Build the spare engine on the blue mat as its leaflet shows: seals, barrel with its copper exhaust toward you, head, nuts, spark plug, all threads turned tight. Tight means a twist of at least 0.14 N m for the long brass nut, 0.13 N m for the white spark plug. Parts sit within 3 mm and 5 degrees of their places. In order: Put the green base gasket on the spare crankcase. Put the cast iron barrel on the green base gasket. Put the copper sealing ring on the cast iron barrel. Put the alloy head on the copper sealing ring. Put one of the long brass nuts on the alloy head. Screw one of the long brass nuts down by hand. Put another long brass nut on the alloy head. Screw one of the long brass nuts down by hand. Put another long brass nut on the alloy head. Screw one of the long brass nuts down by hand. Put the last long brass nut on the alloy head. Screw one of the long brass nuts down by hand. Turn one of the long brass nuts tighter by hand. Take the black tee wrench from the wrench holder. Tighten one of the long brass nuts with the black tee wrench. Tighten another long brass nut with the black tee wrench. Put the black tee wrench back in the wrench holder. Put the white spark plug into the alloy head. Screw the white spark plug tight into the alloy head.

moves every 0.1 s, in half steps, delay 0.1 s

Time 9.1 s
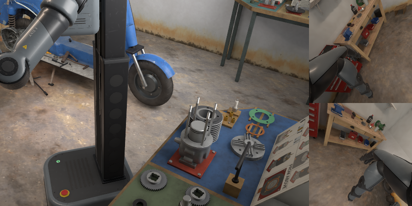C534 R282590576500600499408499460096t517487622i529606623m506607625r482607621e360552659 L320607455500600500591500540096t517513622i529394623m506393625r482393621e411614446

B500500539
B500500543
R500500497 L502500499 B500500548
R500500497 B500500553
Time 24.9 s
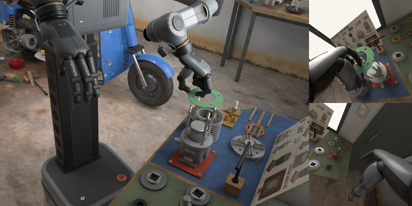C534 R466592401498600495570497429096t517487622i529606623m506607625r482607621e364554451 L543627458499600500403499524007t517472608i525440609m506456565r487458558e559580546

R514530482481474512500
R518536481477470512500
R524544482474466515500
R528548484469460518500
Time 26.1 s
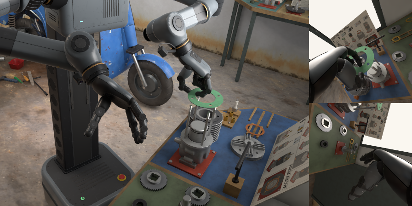C534 R492621394507552415595523522096t517487622i529606623m506607625r482607621e378580439 L543627458499600500403499524007t517472608i525440609m506456565r487458558e559580546

R548518517432450526500e521528494
R549514526429450528500e522522493
R550504530428450527500e524522495
R550492530424456525500e525516494
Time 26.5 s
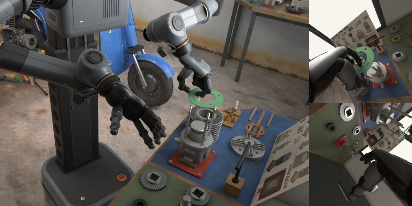C534 R504622398535507407575557533096t517487622i529606623m506607625r482607621e383586438 L543627458499600500403499524007t517472608i525440609m506456565r487458558e559580546

R548476524421462522500e527508492
R545460516419468518500e526498491
R542450516416472515500e527492490
R541450522415474514500e530492490
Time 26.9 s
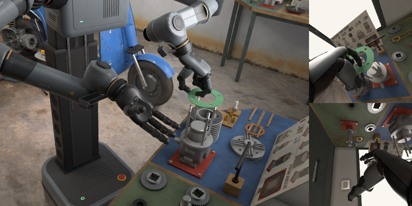C534 R515613404559461429559580505096t517487622i529606623m506607625r482607621e390586436 L543627458499600500403499524007t517472608i525440609m506456565r487458558e559580546

R538456531417474512500e530486490
R537464540415474514500e528488491
R533478548417476512500e528486491
R528490551420476513500e527486492
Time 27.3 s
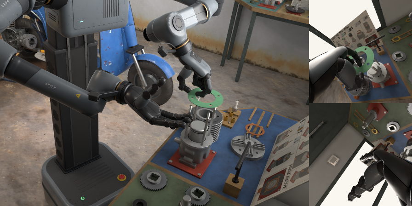C534 R523605414573436476554576464096t517487622i529606623m506607625r482607621e396583434 L543627458499600500403499524007t517472608i525440609m506456565r487458558e559580546

R524500549422474513500e525486494
R520512550424476515500e525482494
R515522546428476514500
R510528543431476512500
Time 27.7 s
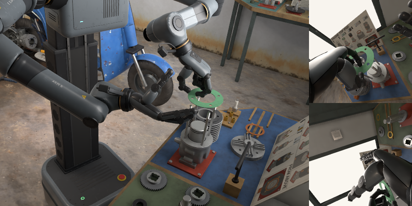C534 R528607426579445526557552436096t517487622i529606623m506607625r482607621e402580433 L543627458499600500403499524007t517472608i525440609m506456565r487458558e559580546

R504534535434478512500
R499538528440480513500
R497540522444480512500
R495540516450480510500
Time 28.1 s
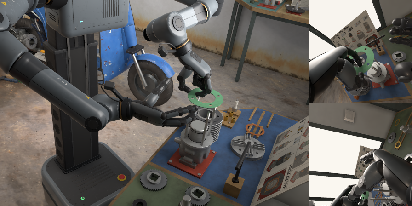C534 R528616433576472558565524428096t517487622i529606623m506607625r482607621e406577432 L543627458499600500403499524007t517472608i525440609m506456565r487458558e559580546

R493538510454482509500
R492534506460486510500
R492530503466488508500
R493524500472488506500
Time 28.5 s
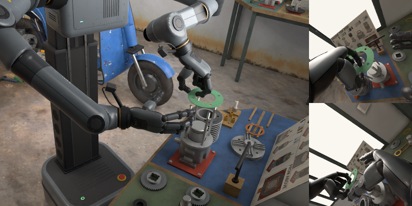C534 R526625435570497572572506431096t517487622i529606623m506607625r482607621e409574432 L543627458499600500403499524007t517472608i525440609m506456565r487458558e559580546

R493520500479492506500
R494514499485494504500 Lt502496498i500504499
R496508498490496503500
hold
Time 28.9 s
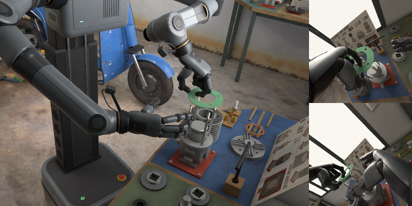C534 R525629435566508575575500434096t517487622i529606623m506607625r482607621e411573432 L543627458499600500403499524007t518471608i525439609m506456565r487458558e559580546

R500500500
hold
hold
R504500509 L498510501496498498500
R509502518 L498518501492498499500
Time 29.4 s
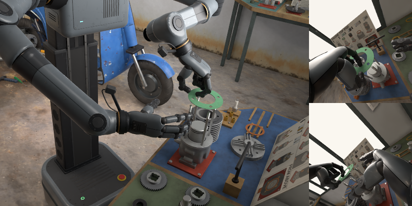C534 R525629435566509575575500434096t517487622i529606623m506607625r482607621e411573432 L543627458499600500403499524007t518471607i525439610m506456565r487458558e559580546

R514502525 L497520502492498499500
R516504528 L498516501492498499500
R516504528 L497512500494500499500
R515504526 L500508500
